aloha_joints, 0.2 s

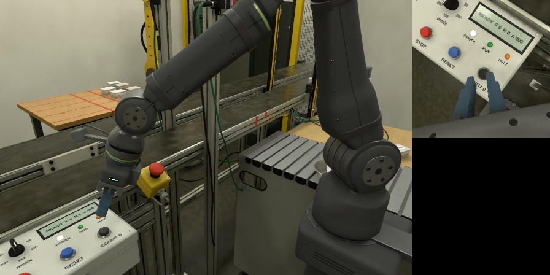R joints -49 27 100 0 30 0, 386 418 191, 26 30 -92, 75 -66 0, 19. Camera -93 631 561, 61 -68 -41, -75 -67 0
[-0.851, 0.469, 1.741, 0.005, 0.519, -0.003, 0.17]

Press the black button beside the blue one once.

[-0.852, 0.358, 1.766, 0.002, 0.606, 0.000, 0.44]
